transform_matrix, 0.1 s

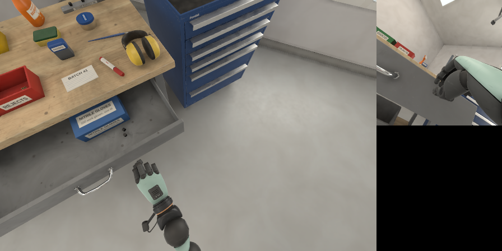R 346 146 631, 81 30 -51, 48 17 86, 8, tips 15 35 124, 21 59 125, 5 58 125, -11 40 66, -27 38 60. Base. Head -11 69. Camera 255 -11 1193, 35 -7 -93, -20 -98 0
matrix: -0.343 0.481 0.807 0.346 0.939 0.173 0.296 0.146 0.003 0.859 -0.511 0.631; gripper: 0.008; thumb: 0.015 0.035 0.124; index: 0.021 0.059 0.125; middle: 0.005 0.058 0.125; ring: -0.011 0.040 0.066; little: -0.027 0.038 0.060
base: 0.000 0.000 0.000
head: -0.200 1.201

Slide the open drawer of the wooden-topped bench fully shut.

matrix: -0.344 0.430 0.835 0.352 0.939 0.155 0.307 0.148 0.002 0.890 -0.457 0.595; ring: -0.012 0.041 0.065
